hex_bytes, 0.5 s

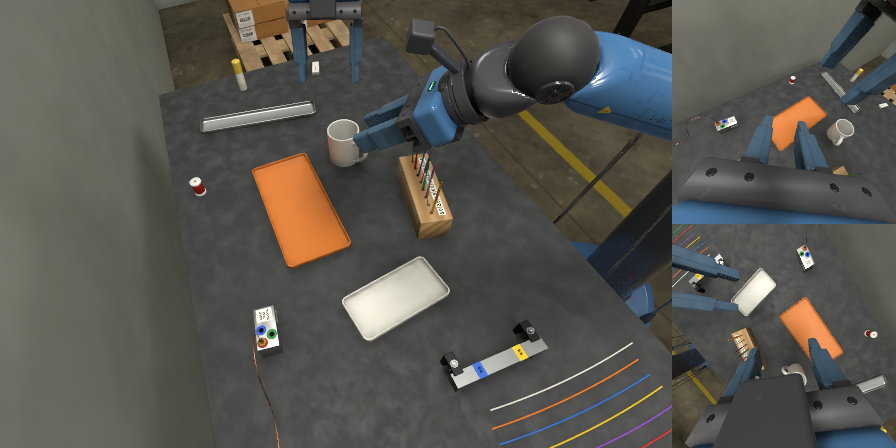R -29 320 504, -2 96 -27, -100 -1 7, 67. L 27 346 399, -74 60 30, 38 1 92, 32. Base. Camera 714, -5 81 58, 100 6 0

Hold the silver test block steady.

8238457DB81F8058484989758098D68008867CDB0F800800800
